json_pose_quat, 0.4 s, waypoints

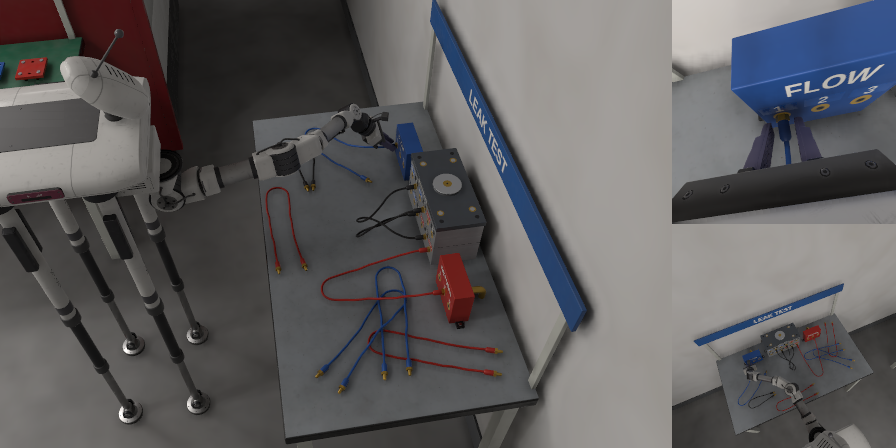R 1001 279 62, 69 -1 -72, 0 -100 1, 29. Base. Camera 556 -1363 1621, 9 64 -76, 99 -16 -2
{"arm": {"position": [1.001, 0.279, 0.062], "rotation": [0.004, 0.929, 0.001, 0.371], "gripper": 0.029}, "base": [0.000, 0.000, 0.000]}

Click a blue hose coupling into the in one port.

{"arm": {"position": [0.950, 0.272, 0.111], "rotation": [0.026, 0.927, -0.053, 0.369]}}
